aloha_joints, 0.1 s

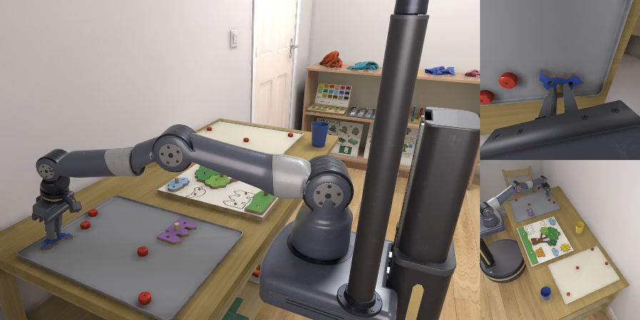R joints -17 84 13 -1 70 5, 772 218 854, 23 5 -97, -21 98 0, 14. Torso joints 514. Base. Camera -74 774 1449, 39 -83 -39, -90 -43 1
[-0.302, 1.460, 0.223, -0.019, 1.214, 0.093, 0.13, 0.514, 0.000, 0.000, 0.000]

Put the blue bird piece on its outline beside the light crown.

[-0.302, 1.457, 0.224, -0.019, 1.217, 0.093, 0.00, 0.515, 0.000, 0.000, 0.000]
